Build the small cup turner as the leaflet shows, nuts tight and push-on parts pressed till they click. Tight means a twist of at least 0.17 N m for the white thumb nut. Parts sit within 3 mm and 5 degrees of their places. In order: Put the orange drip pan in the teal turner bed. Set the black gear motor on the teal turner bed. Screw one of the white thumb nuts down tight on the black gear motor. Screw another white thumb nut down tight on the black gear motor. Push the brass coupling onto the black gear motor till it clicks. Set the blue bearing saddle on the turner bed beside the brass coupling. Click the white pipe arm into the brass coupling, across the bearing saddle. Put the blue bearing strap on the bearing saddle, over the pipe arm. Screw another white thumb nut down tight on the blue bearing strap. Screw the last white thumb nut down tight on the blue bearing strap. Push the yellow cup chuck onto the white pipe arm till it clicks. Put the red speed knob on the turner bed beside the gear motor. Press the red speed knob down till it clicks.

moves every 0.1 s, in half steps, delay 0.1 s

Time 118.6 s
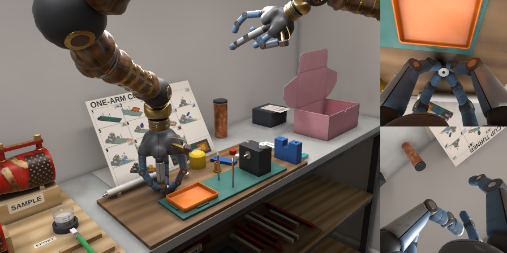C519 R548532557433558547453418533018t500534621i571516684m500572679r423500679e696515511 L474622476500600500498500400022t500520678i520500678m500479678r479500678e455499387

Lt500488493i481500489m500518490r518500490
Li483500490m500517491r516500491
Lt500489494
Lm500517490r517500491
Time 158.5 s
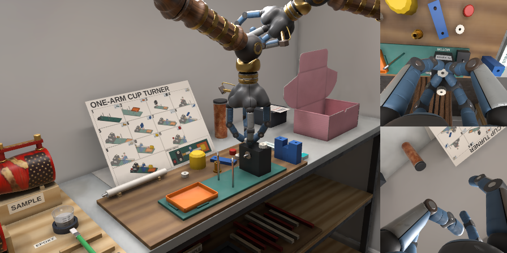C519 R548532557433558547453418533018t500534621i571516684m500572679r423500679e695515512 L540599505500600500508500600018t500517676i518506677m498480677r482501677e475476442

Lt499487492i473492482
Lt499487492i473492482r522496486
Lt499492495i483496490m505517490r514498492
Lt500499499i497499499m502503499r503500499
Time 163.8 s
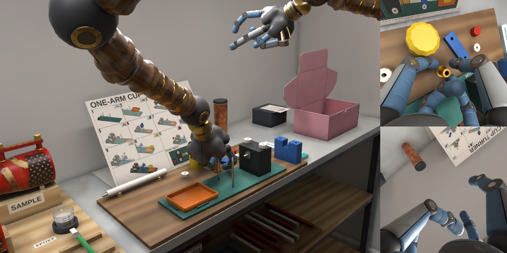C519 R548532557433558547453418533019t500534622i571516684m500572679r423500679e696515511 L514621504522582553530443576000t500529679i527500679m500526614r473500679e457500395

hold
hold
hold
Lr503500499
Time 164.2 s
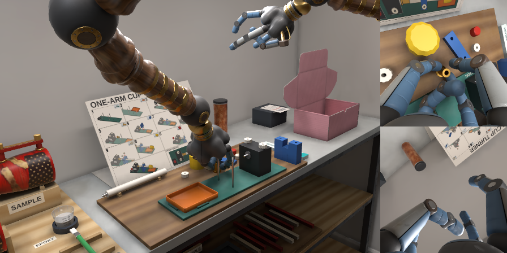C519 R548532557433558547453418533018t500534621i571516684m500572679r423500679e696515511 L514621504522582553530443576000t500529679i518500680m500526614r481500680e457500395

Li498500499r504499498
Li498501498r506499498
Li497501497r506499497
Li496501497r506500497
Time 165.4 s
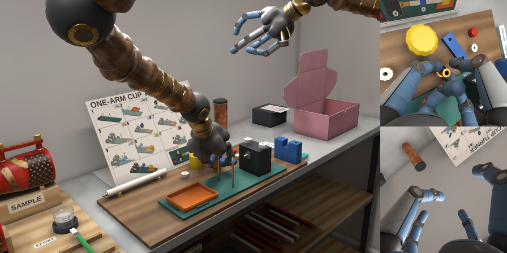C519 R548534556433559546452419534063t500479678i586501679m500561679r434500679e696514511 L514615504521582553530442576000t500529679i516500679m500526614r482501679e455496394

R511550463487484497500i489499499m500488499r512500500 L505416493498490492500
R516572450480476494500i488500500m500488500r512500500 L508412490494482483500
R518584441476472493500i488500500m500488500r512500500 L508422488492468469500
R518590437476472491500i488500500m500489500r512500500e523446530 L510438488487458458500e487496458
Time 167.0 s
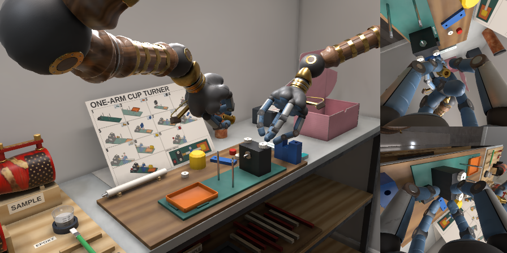C519 R559600510443571458418450527030t500475679i531500679m500525679r475500679e691502525 L523577494549569553413530540000t500529679i516500679m500526614r482501679e455504360

R502500498500500500500t500499500 L511498485467462452500
Rt500499500m500501500 L509504486466462452500e521526485
L509510486464462452500e520526488
L509516486464464454500e522528489
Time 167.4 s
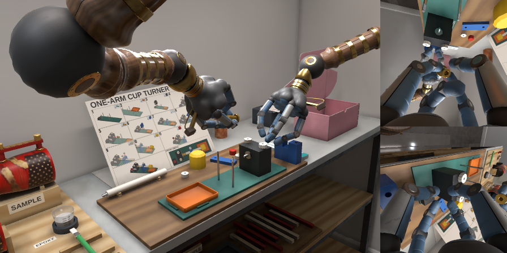C519 R559600510443571458418450527030t500475678i525500679m500525678r476500679e691503525 L526577490558563552428569497000t500529679i516501679m500526614r482502679e461512354

L509530486465468458500
L508544488470472463500
L508562488479482476500
L506574491487490486500
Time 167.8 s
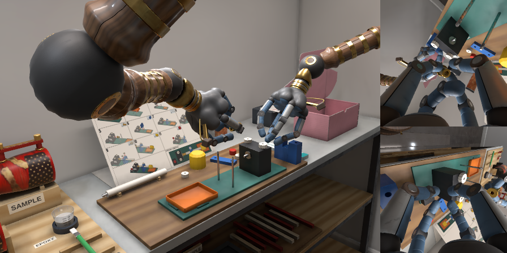C519 R559600510443571458418450527030t500475678i525500679m500525678r476500679e691503525 L528587488564558551452581467000t500529679i516501679m500526614r482502679e468519352

L505574493e529532510
L501568496e525526511
L500558498e523524514
L502550498e521522512
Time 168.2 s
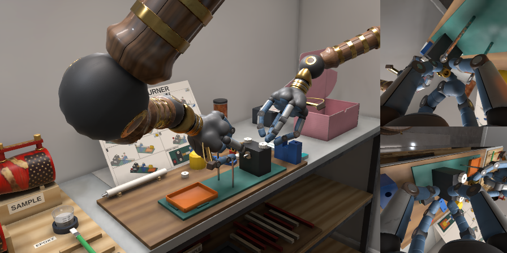C519 R559600510443571458418450527030t500475678i525500679m500525678r476500679e691503525 L528602488565557551455582465000t500529679i516501679m500526614r482502679e474526354

L500536498e514514509
L500522498e510508508
L499510496e503504505
Le499500504
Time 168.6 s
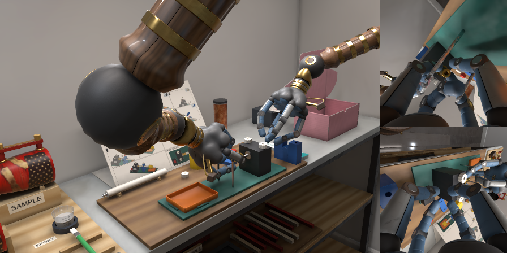C519 R559600510443571458418450527030t500475678i525500679m500525678r476500679e691503525 L528608487564557551455582465000t500529679i516501679m500526614r482502679e477529355

L500498498
hold
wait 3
R502498500
hold
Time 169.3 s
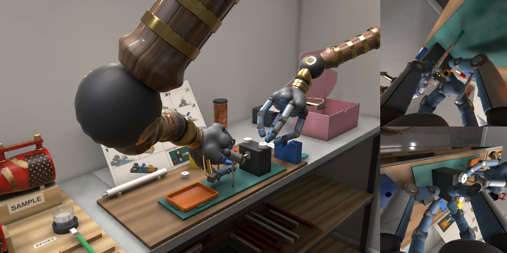C519 R559600510443571458418450527030t500475678i525500679m500525678r476500679e691503525 L528608487564558551454582465000t500529679i516501679m500526614r482502679e476528355

hold
hold
R497504496t500504500i494500499m500496500r504500500 L501500496503502495500
R495510495 L501500496506504491500
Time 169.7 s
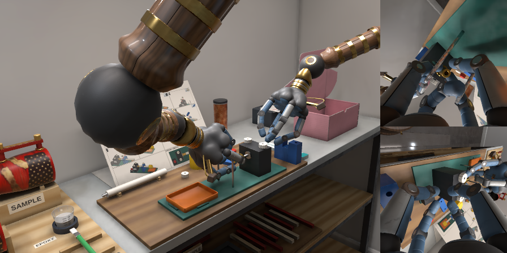C519 R559601510443571458418450527029t500476678i524500679m500524679r476500679e691503524 L528608487565557550455582466000t500529679i516501679m500526614r482502679e477529355

R494516491t500504500m500496500r504500500 L501500496508506490500
R492518489t500504500i495500500m500496500r505500500 L503498495506506491500
R492520489t500504500m500496500r505500500 L506498499
R492518489t500504500i496500500m500495500r505500500 L509498502
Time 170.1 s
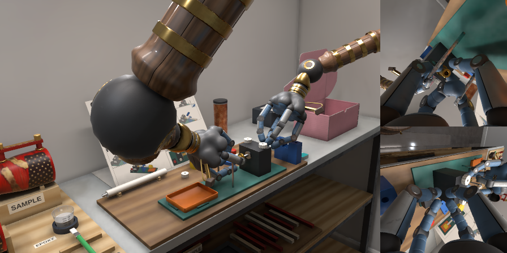C519 R558605509443571457418450527018t500481678i517500679m500519679r482500679e689506523 L529608487570550550459587470000t500529679i516501679m500526614r482502679e481532355

R489510488t500504500i495500500m500495500r505500500e481504506
R487504488t500504500i495500500m500495500r505500500e482500510 L502498500502500500500
R488500490t500504501i495500500m500495500r505500500e485502507
R490498492t500504501i495500500m500495500r506500500e491504504
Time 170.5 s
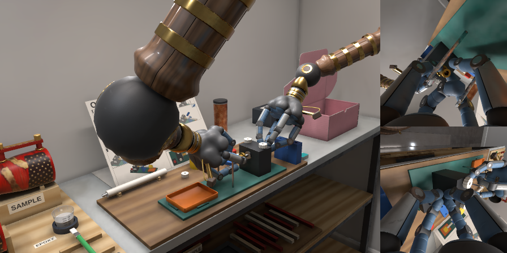C519 R555607507443571457418450527009t500486679i513500679m500514679r487500679e686506524 L530608488570550551460587471000t500529679i516501679m500526614r482502679e482533355

Rt500505500i494500500m500494500r506500500e494502501
Rt500507499i494501499m501494500r507500499
Rt500505498i495501498m501496498r506501497
Rt500508496i491501495m501492495r510501494
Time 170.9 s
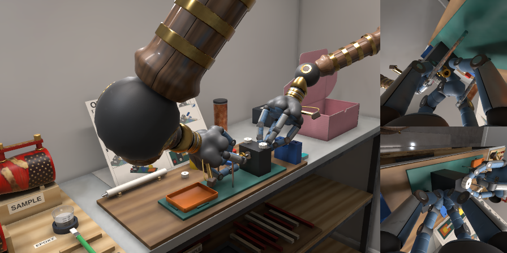C519 R555606507443571458418450527004t500488681i510500681m499511681r489500681e686507525 L530608488570550551459587471000t500529679i516501679m500526614r482502679e482533355

Rr511501494
Rr510500495 L502498500500502500500
Rm501492496 L504498501
Ri492501496 L507500503
Rt500506496 L507500503
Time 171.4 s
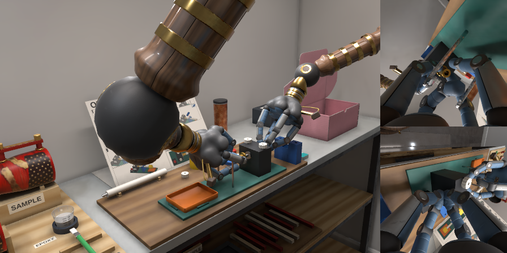C519 R555606507443571458418450527003t500488681i510500680m499511680r489500681e686507525 L530608488571550550459587471000t500529679i516501679m500526614r482502679e482533356

L507498503
Rm501493496r509499495 L507498503
Rt500506497i493502496
Rm500493496
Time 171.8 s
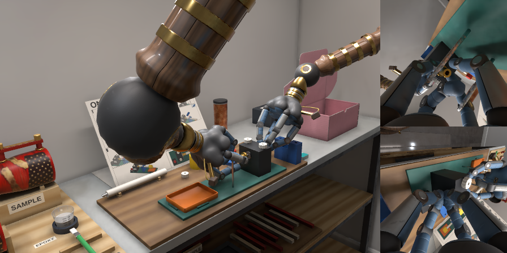C519 R555606507443571458418450527004t500488680i510500680m499511680r489499681e686507525 L531608489571550550459587471000t500529679i516502679m500526614r482502679e482533357

hold
hold
Rm500494496r508499495 L506496501497500505500
L511492504494498509500e472480514
Rt500505497 L511494506e478484513
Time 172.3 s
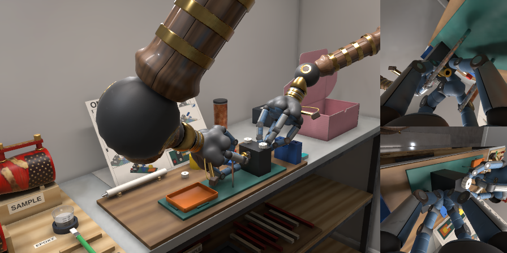C519 R555606506443571458418450527004t500488680i510500680m499511679r489499680e686507525 L532608489569552549457585470000t500529679i516502679m500526614r482503679e479531358

Ri494503497m500494497r508499496 L511496504
Li501497500r501496500
Rt500505497 Li502494499r501493500
Rm500494497r508500496 Li503491499r502491500
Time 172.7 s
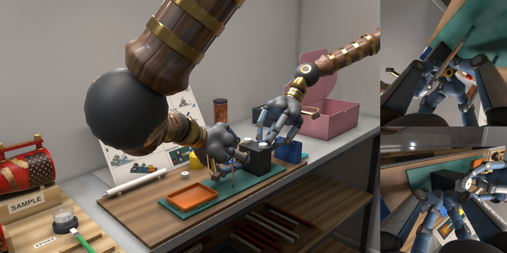C519 R555606506443571458418450527004t500488680i510500680m499511679r489499680e686507525 L533607490568554549456584468000t500529679i517503679m500526614r482502679e478530358

Li502489499r503490500
Ri495504497m499494497 L506498499
L501498496i499495500r504494499
Rt500504497m499495497 L496498493
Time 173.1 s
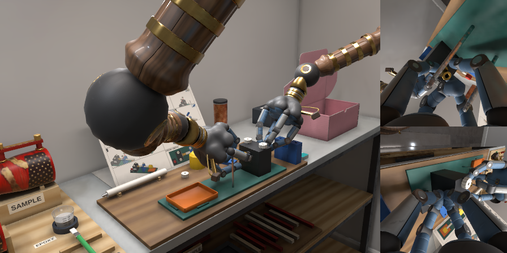C519 R555606506443571458418450527004t500488680i510500680m499511679r489499680e686507525 L532607490568554549456584468000t500529679i520492678m500526614r481495681e478530358

Rr507499496 L492498489i495514501r503510497
Ri495503497 L490498490i492517499r502516496
R499498496 Li490517498r500516497
Lt500499499i496505498r500506498
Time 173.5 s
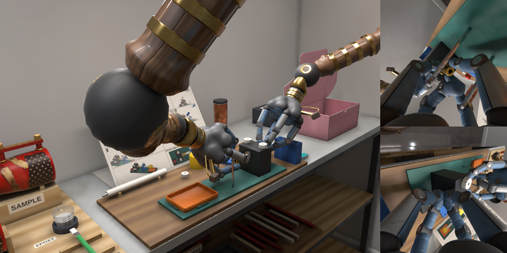C519 R555606506443571458418450527005t500487679i510500680m498512679r489499680e686507525 L531607489568554549456584468000t500531679i516506680m500526614r483506678e478530357

Ri496503497 Lt500495498i498495498r501496501
Lt500492496i505486500r504486501
L499498496t500491495i508483500r505483500
L499494496500506500500t500493496i508484499r507483499
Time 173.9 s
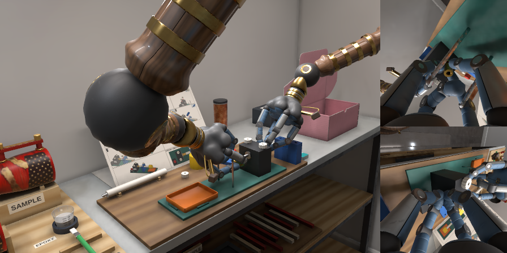C519 R555606506443571458418450527005t500488679i510500679m498511679r489499680e686507525 L531607489568554549456584468000t500526677i517499679m500526614r482499679e478530357

L502490498502510500500t500499500i501500500r502496499
Rt500498499i502502500m500501499r501500499 Lt500506504i497508501r499507500
Rt500501499i500502500m500499499 L502498500500502498500t500507504i496510500r497511500
Rt500501500m500499500r502500499 L502498498t500505503i497505500
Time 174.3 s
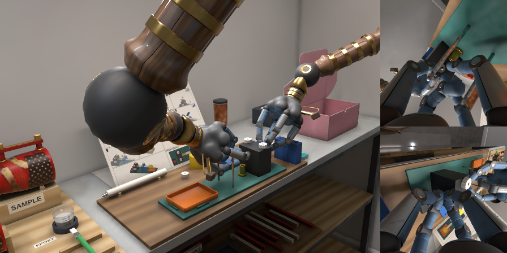C519 R555606506443571458418450527006t500487679i510500679m498512679r489499680e686507525 L531606489570554546455584471000t500524676i520495679m500526614r486492678e478530359

Rt500501500m500499500 Lr498503500
Rt500501499 Lt500501500i499501500
Rt500502499m500498500
Rr500501498
R504494501t500501499i500503500 L494494493
